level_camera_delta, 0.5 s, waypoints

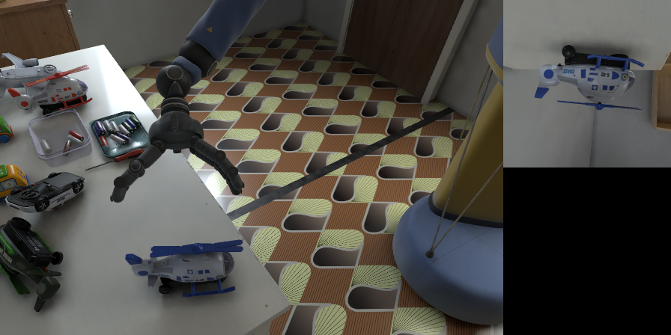R -128 521 442, 14 37 -92, 99 4 16, 152, tips 0 -114 161, 15 111 164, -15 113 163. Camera 1378, 1 71 71, 100 -2 0

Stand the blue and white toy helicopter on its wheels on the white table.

done
